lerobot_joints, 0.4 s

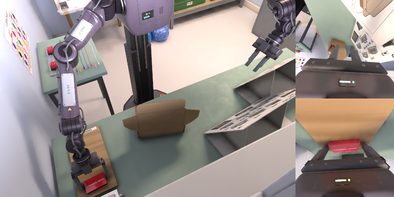R joints 67 59 -100 44 -29 14 90, 607 -590 878, 50 -2 -87, 5 100 0, 110. L joints 109 47 -120 68 -61 51 31, 591 258 1109, 0 -59 -81, 100 1 -1, 36. Torso joints 829. Base. Camera 982 -475 1764, -57 27 -78, 49 87 -6
{"right_j1.pos": 67.2, "right_j2.pos": 58.7, "right_j3.pos": -100.3, "right_j4.pos": 44.1, "right_j5.pos": -29.2, "right_j6.pos": 14.3, "right_j7.pos": 89.8, "right_grip.pos": 100, "left_j1.pos": 108.7, "left_j2.pos": 46.8, "left_j3.pos": -119.9, "left_j4.pos": 68.5, "left_j5.pos": -61.1, "left_j6.pos": 50.6, "left_j7.pos": 31.3, "left_grip.pos": 33, "t1.pos": 829.1, "forward.pos": 0.0, "left.pos": 0.0, "turn_left.pos": 0.0}

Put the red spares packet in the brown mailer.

{"right_j1.pos": 67.3, "right_j2.pos": 58.8, "right_j3.pos": -100.3, "right_j4.pos": 44.2, "right_j5.pos": -29.3, "right_j6.pos": 14.3, "right_j7.pos": 89.8, "right_grip.pos": 77, "left_j1.pos": 108.7, "left_j2.pos": 46.8, "left_j3.pos": -119.9, "left_j4.pos": 68.4, "left_j5.pos": -61.1, "left_j6.pos": 50.6, "left_j7.pos": 31.3, "left_grip.pos": 33, "t1.pos": 829.1, "forward.pos": 0.1, "left.pos": 0.0, "turn_left.pos": 0.0}
